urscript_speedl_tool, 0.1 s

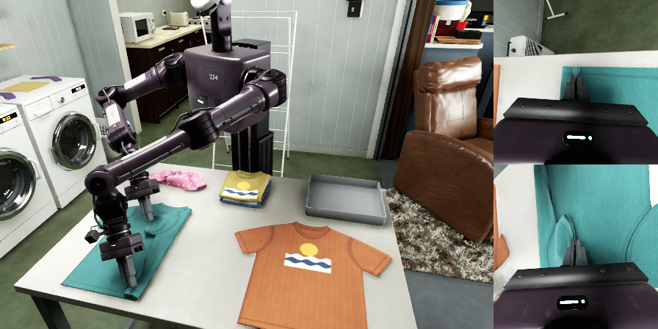R -337 688 827, 26 78 -56, -88 43 19, 2. L -317 689 566, 26 79 -56, -88 43 19, 4. Base. Camera 1513, -1 51 86, 100 1 0

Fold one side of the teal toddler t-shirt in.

speedl(in_tool([0.002, -0.007, 0.014, 0.00, 0.00, 0.00]), a=5) # right
rq_move(255) # right
speedl(in_tool([-0.008, -0.016, -0.008, 0.00, 0.00, 0.00]), a=5) # left
rq_move(240) # left
set_base([0.000, 0.000, 0.00])
